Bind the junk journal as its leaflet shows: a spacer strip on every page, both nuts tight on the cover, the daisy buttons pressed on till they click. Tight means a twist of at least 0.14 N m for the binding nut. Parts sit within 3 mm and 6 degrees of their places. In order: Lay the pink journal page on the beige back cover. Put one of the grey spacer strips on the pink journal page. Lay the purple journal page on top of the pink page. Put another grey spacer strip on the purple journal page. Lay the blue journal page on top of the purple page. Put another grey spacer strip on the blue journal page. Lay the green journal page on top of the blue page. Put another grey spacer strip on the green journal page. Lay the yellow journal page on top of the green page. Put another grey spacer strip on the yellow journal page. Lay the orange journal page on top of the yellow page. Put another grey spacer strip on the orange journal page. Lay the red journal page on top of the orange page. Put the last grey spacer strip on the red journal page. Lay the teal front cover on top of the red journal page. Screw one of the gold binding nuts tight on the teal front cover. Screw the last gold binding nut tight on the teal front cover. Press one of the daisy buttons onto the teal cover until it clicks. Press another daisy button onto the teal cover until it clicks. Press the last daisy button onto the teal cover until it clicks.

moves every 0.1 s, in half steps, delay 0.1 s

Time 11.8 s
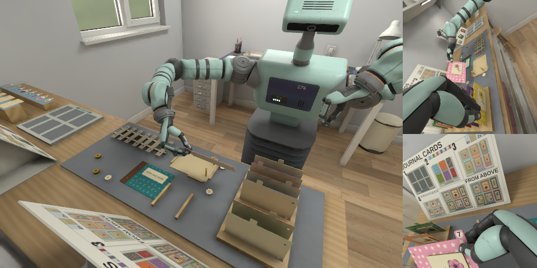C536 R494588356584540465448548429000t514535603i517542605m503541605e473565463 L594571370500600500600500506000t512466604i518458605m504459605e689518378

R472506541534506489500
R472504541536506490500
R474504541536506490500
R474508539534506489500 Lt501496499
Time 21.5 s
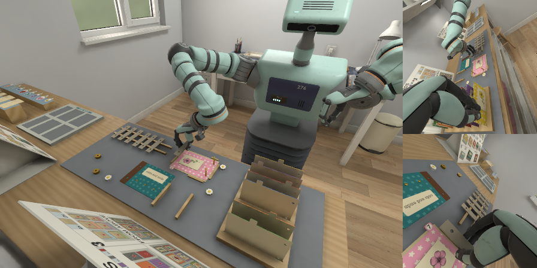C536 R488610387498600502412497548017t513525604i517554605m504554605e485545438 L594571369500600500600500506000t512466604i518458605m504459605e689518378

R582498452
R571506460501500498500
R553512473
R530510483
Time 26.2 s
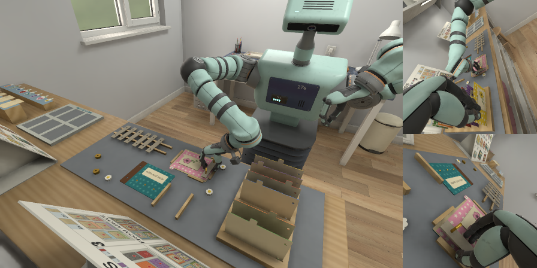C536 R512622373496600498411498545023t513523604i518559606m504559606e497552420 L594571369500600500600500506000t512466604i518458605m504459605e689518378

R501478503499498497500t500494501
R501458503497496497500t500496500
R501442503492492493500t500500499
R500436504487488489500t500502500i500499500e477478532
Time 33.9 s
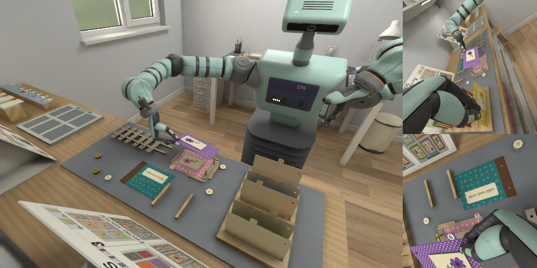C536 R482599380592535482462591484000t513535604i518542605m503542605e473561464 L594571369500600500600500506000t512466604i518458605m504459605e689519378

R494530500529504492500
R496522499521504495500
R500510500511502498500
hold
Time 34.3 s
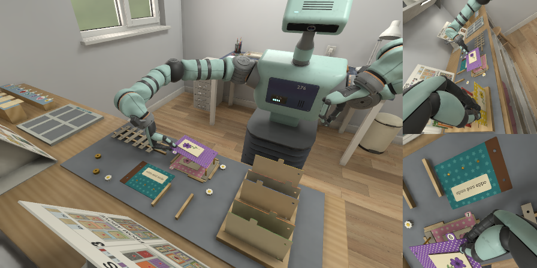C536 R480606380594532486468595506000t513535604i518541605m503542605e475563455 L594571369500600500600500506000t512466604i518458605m504459605e689519378

R501496503
hold
R502498501500500500500
R504502501503502499500
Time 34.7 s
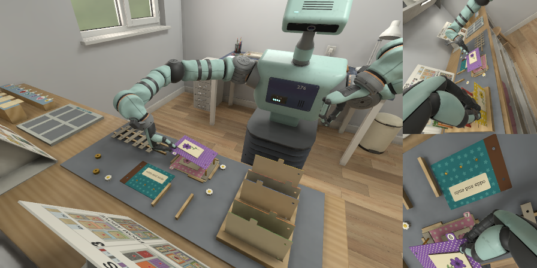C536 R480606380594532486469595507000t513535604i518541605m503542605e475563454 L594571370500600500600500506000t512466604i518458605m504459605e689519378

R503506503505502498500
R503508503508502497500
R504508501508502497500
R504506501
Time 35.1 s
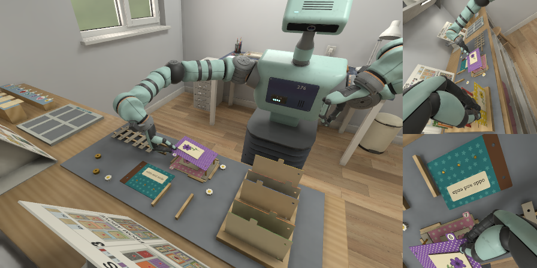C536 R480608380594531486470595511000t513535604i518541605m503542605e476564453 L594571370500600500600500506000t512466604i518458605m504459605e689519378

R504504501
R503506503
R503508503
R501504503
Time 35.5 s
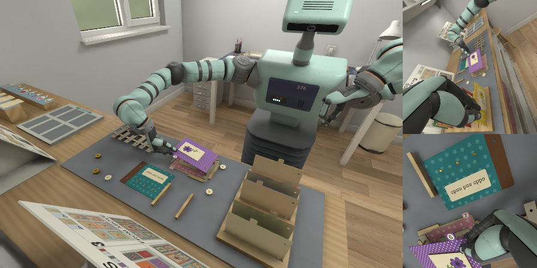C536 R480610380594530486471595513000t513535604i518541605m503542605e476565452 L594571369500600500600500506000t512466604i518458605m504459605e689519378

hold
hold
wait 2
R504496501
hold
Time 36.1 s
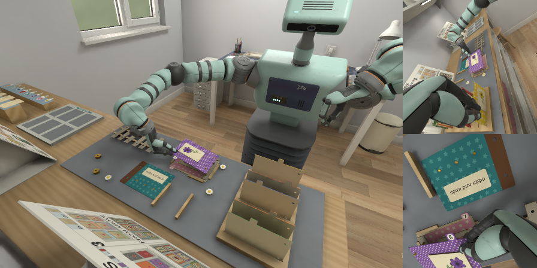C536 R480611380594530486471595513000t513535604i518541605m503542605e476566452 L594571370500600500600500506000t512466604i518458605m504459605e689519378

hold
R503504503
R503512503
R503518503
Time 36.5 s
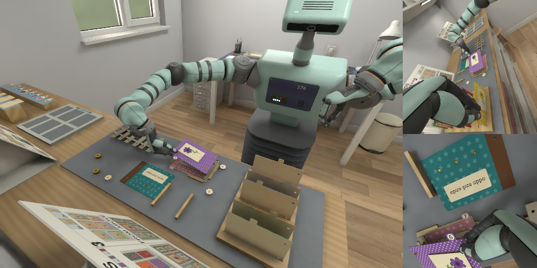C536 R480612380594530486471595513000t513535604i518541605m503542605e476566452 L594571370500600500600500506000t512466604i518458605m504459605e689519378

R502518501t503532481i497474484m501489494
R502518501
R503516503
Rm499490495
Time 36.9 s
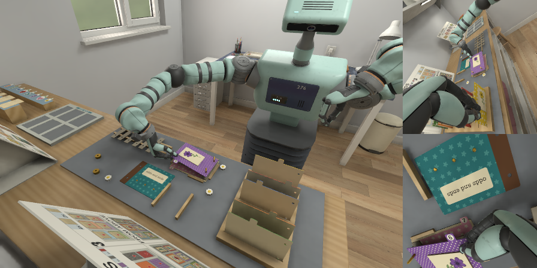C536 R480616380594530486471595513000t512535604i518541605m506543605e476568452 L594571370500600500600500506000t512466604i518458605m504459605e689519378

R502500501
hold
hold
R501496503t503525487i498481489m497491495
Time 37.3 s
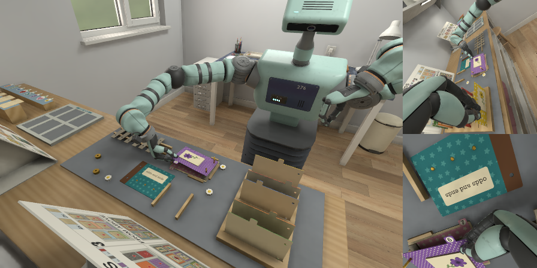C536 R480618380594530486471595513000t512535604i518540605m507543606e476569452 L594571370500600500600500506000t512466604i518458605m504459605e689519378

Rt501509497i499493498m499497499
R499496504t500499500i500501500m501500500
R498496506t500499500i500501500m501501500
R496496505t500499500i500504501m501502500
R493494506t500499499i500504500m501503499
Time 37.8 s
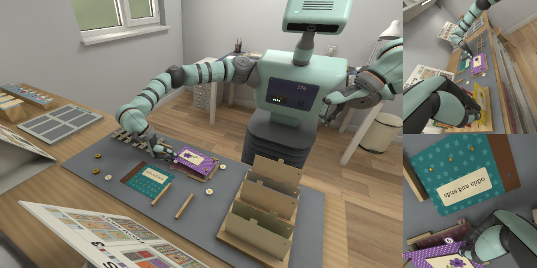C536 R480618381594530486471595513000t511531605i517541605m508544606e476569452 L594571370500600500600500506000t512466604i518458605m504459605e689519378

R488490510t501496500i500511501m500506500
R482486513502500501500t501489499i500511499m499510500
R482470514505502510500t501488500i500515500m498511500
R483456517507504522500t501492500m497509499
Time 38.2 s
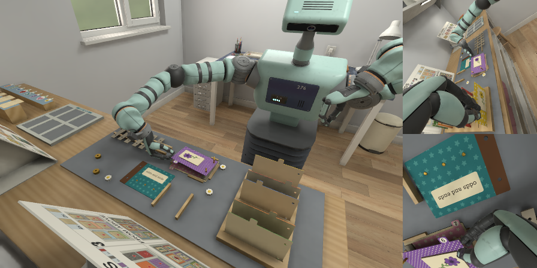C536 R476616382594532486470594514013t512525604i517549605m507552606e476568452 L594571370500600500600500506000t512466604i518458605m504459605e689519378

R486458520506506528500i500508500
R490468522508506531500m497502500
R491476522509506533500
R491482522511506534500
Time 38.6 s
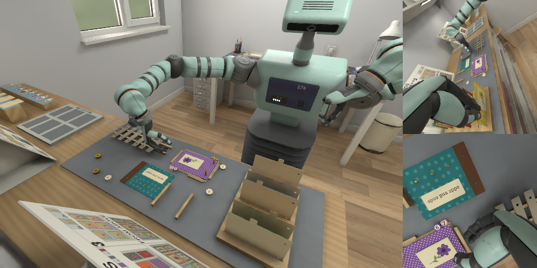C536 R472609387584552485451585521027t513519604i517558605m504559605e475560458 L594571370500600500600500506000t512466604i518458605m504459605e689519378

R491486522511506534500
R493488523511506534500
R491490522511504534500
R490494522511504534500
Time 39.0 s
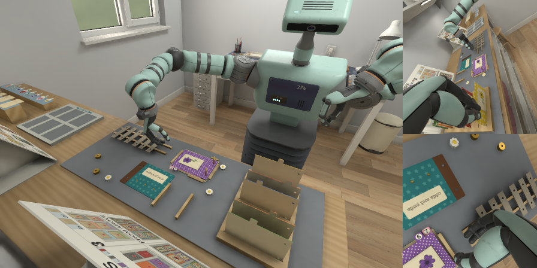C536 R470607391567573486433567530027t513519604i517559605m503559605e474554463 L594571370500600500600500506000t512466604i518458605m504459605e689519378

R490496522508506535500
R488498521508506535500
R488502521511506534500
R488504521511506534500
